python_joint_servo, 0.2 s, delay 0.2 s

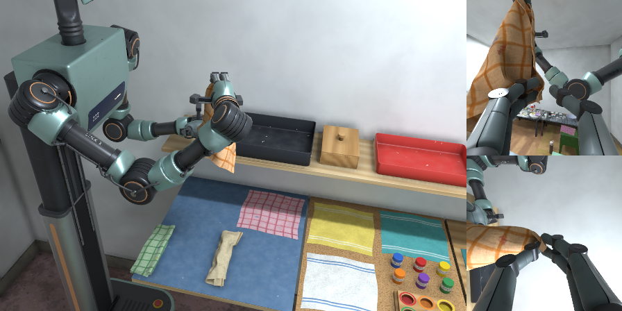R joints 50 -1 88 105 -107 -37, 480 -19 1506, -39 92 -4, 4 6 100, 0, tips 0 -7 146, 12 2 147, -12 1 147. L joints -13 -5 117 106 -71 8, 407 14 1315, 26 -87 41, -96 -29 0, 15, tips 0 16 145, 12 -16 147, -12 -16 147. Torso joints 939. Base. Camera 754 -1015 1975, -18 80 -56, 97 23 2
right.servo_j([0.867, -0.009, 1.537, 1.841, -1.867, -0.648])
right.gripper.move(0.000)
right.move_thumb(0.000, -0.007, 0.146)
right.move_index(0.012, 0.002, 0.147)
right.move_middle(-0.012, 0.001, 0.147)
left.servo_j([-0.219, -0.094, 2.044, 1.846, -1.244, 0.135])
left.gripper.move(0.015)
left.move_thumb(0.000, 0.016, 0.145)
left.move_index(0.012, -0.016, 0.147)
left.move_middle(-0.012, -0.016, 0.147)
torso.move(0.939)
base.move(0.000, 0.000, 0.000)

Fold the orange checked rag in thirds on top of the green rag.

right.move_thumb(0.000, 0.011, 0.136)
right.move_index(0.012, -0.012, 0.140)
right.move_middle(-0.012, -0.011, 0.140)
left.servo_j([-0.207, -0.086, 2.035, 1.852, -1.239, 0.137])
left.gripper.move(0.000)
left.move_thumb(0.000, 0.008, 0.146)
left.move_index(0.012, -0.007, 0.147)
left.move_middle(-0.012, -0.007, 0.147)
